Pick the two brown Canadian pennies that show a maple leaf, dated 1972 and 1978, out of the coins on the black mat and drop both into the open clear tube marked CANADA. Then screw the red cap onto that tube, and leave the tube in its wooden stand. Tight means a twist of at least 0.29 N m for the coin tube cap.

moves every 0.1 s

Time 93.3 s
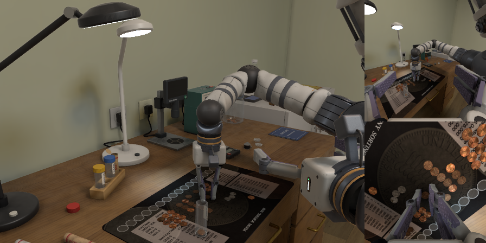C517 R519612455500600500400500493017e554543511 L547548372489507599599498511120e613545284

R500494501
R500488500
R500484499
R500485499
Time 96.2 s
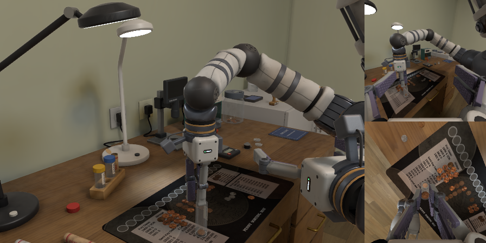C517 R510591414500600500467500594017e542524473 L547548372489507599599498511120e613545284

R500500500501500500510
R500500500500500500509
R500500500500500500500
hold
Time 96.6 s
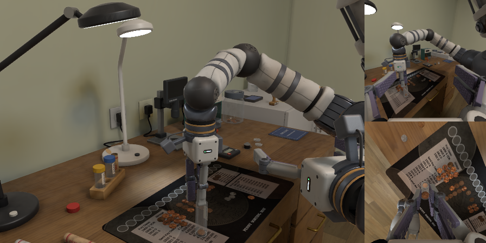C517 R510591414500600500467500594017e542524473 L547548372489507599599498511120e613545284

hold
hold
hold
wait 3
R500494503
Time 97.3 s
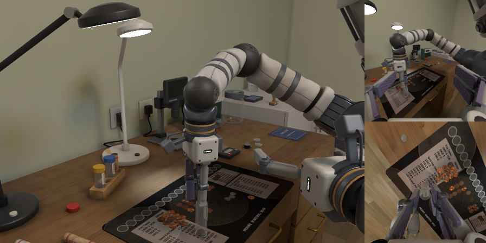C517 R510591414500600500467500594026e542524473 L547548372489507599599498511120e613545284

R498490509499501502500
R493492526498505508500
R488499543497508513500
R486507552496510516500e520505555
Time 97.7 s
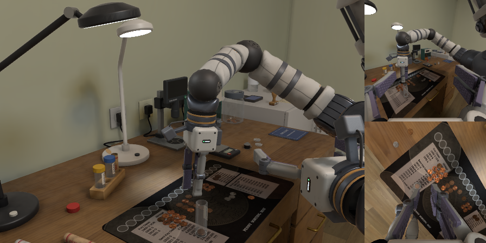C517 R507589424489599498473500596026e546522484 L547548372489507599599498511120e613545284

R487514552496511517500e518519556
R487521550497511518500e517530553
R487526547498511519500e518535548
R489529541499510517500e517531537
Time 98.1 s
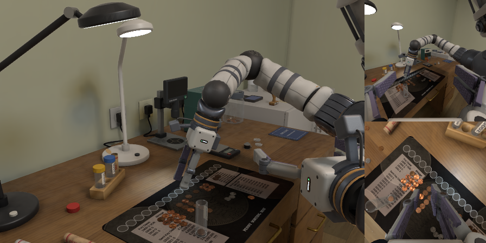C517 R502597445464593496488500599026e554533507 L547548372489507599599498511120e613545284

R491527533499508514500e514525525
R495522519499505508500e508517514
R499516507500502503500
R500509501
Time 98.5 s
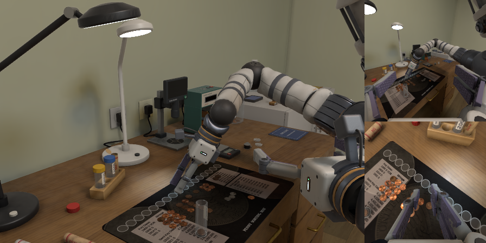C517 R500606454452588497496501600026e558540514 L547548372489507599599498511120e613545284

R500503500
hold
hold
hold
R499504497
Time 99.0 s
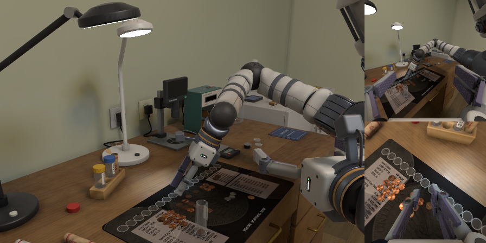C517 R500607454452588498496500600026e557541514 L547548372489507599599498511120e613545284

R499508495
R500509496
R501507499
R502504500
